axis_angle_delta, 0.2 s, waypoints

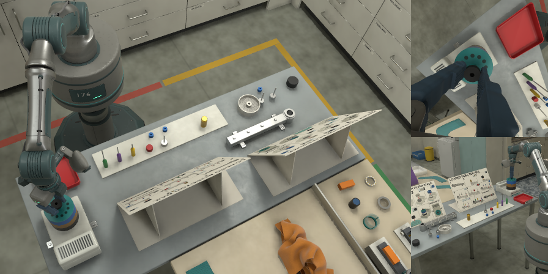R 711 -141 183, 0 1 -100, -79 61 0, 28. Base. Camera 1268 51 1444, -46 22 -86, 28 96 9

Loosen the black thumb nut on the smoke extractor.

position: -0.4 -0.7 0.2; rotation: -0.02 0.00 1.00 29.7; gripper: 0.0
base: 0.0 0.0 0.0
